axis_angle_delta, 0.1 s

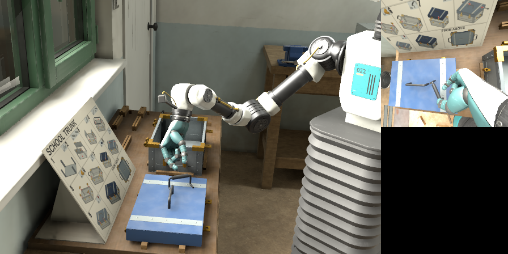R 590 -320 140, 24 78 -58, 32 -62 -71, 13, tips 15 27 124, 15 67 126, 6 44 74, -10 40 66, -22 39 60. Base. Camera 1439 550 765, -66 -65 -38, -71 70 4

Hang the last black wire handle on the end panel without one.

position: 0.0 -0.2 -0.1; rotation: 0.40 0.00 -0.92 6.5; gripper: 1.3; thumb: 0.0 0.0 0.0; index: 0.0 0.0 0.0; middle: 0.0 0.0 0.0; ring: 0.0 0.0 0.0; little: 0.0 0.0 0.0
base: 0.0 0.0 0.0
